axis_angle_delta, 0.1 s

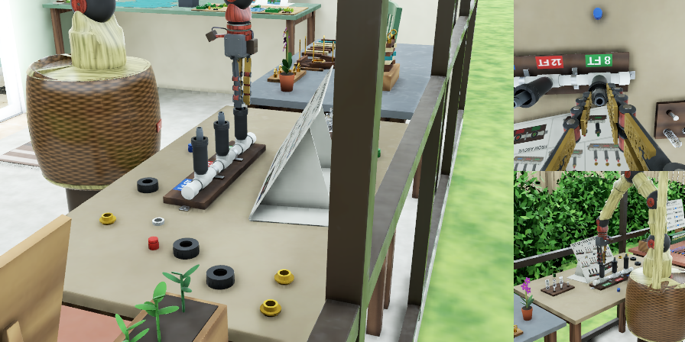R 474 -180 173, 0 0 -100, 27 96 0, 24. Base. Camera 651 -1793 633, -8 92 -38, 100 8 -1

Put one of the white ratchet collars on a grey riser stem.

position: 0.1 0.1 -0.6; rotation: -0.45 -0.89 0.02 0.1; gripper: 1.4
base: 0.0 0.0 0.0
